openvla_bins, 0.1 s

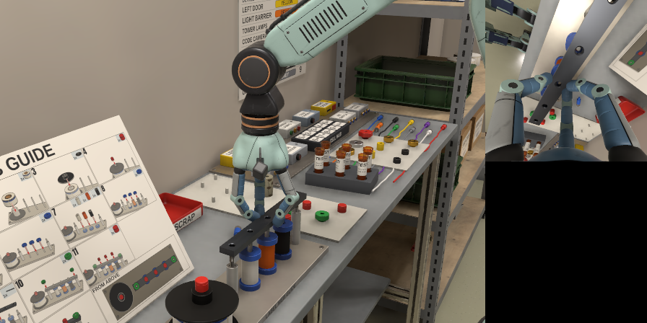R 30 89 976, 1 93 36, -85 -18 49, 16, tips 0 -32 146, 7 5 144, -5 5 146. Base. Camera 543, 0 -94 -35

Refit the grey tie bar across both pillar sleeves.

128 132 130 128 128 128 1 128 128 128 128 128 128 128 128 128 128 128 128
